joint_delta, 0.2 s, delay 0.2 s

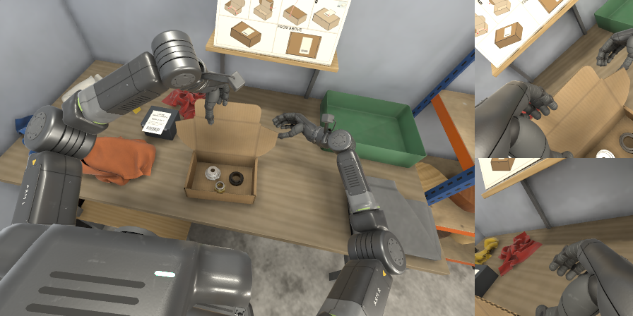R joints 74 38 -53 66 110 -48 21, 677 -140 157, -9 88 -47, 99 10 0, 52, tips 15 13 124, 21 80 125, 4 80 125, -12 81 122, -27 83 109. L joints 109 22 -64 90 70 -98 54, 548 44 319, -1 -5 -100, -99 16 0, 63, tips 15 -8 124, 21 -86 126, 4 -86 126, -12 -86 122, -27 -88 109. Torso joints 198. Base. Camera 133 -66 734, 55 6 -83, 19 -98 6

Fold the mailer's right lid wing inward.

R501501500502500500502499t500500500i500500500m500500500r500500500l500500500 L542362459195496497489499t500500500i500500500r500500500l500499500 T499 B500500500
